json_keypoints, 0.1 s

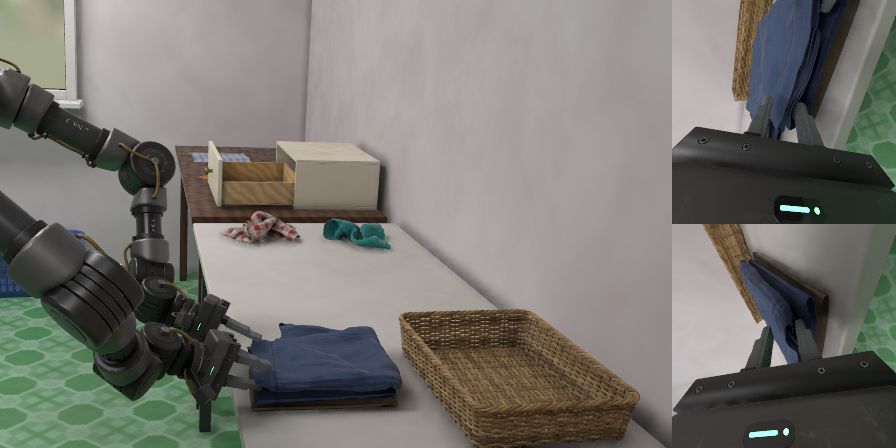R 618 -88 56, 89 28 -36, -38 0 -93, 32. L 615 40 56, 89 -27 -36, -38 0 -93, 32. Base. Camera 458 -1363 666, 21 95 -24, 98 -20 6
{"right": {"points": [510.8, -121.1, 99.2, 627.4, -88.0, 79.6, 607.9, -88.1, 31.8]}, "left": {"points": [507.6, 73.1, 98.8, 604.8, 40.0, 31.3, 624.4, 40.1, 79.7]}, "base": [0.0, 0.0, 0.000]}

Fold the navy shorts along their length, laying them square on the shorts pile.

{"right": {"points": [508.2, -121.6, 106.9, 623.9, -88.5, 81.7, 600.8, -88.3, 33.2]}, "left": {"points": [504.4, 72.3, 106.9, 597.0, 39.6, 32.9, 620.3, 39.4, 81.9]}, "base": [0.1, 0.0, 0.000]}
